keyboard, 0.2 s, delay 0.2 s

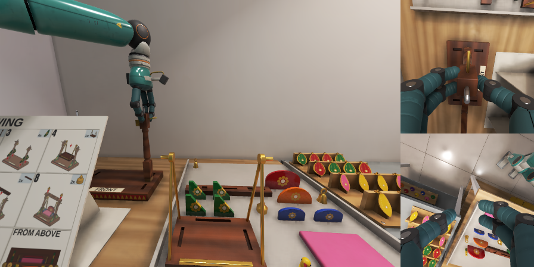R 463 -42 33, -1 100 1, -92 0 -40, 29, tips 0 -24 145, 12 23 146, -12 23 147. L -183 35 436, -1 100 1, -5 1 -100, 18, tips 0 18 144, 12 -17 146, -12 -17 146. Base. Head 17 11. Camera 286, 0 20 98, 100 0 0

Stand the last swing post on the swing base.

L> f5 x14
